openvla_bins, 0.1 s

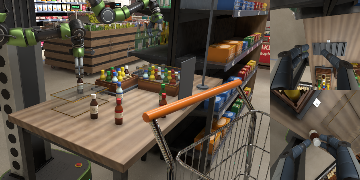R -289 -81 1273, 1 99 16, 21 15 -97, 23, tips 0 -20 145, 12 20 146, -12 20 146. L 129 -381 1694, -15 90 42, 73 38 -57, 32, tips 0 26 145, 12 -24 147, -12 -24 147. Base. Camera 1283, 3 -95 -32

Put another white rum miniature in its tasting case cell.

128 129 128 128 128 128 30 128 129 128 128 128 128 128 127 128 128 128 128 128 128 128 66 128 128 128 128 128 128 128 128 128 128 128 128
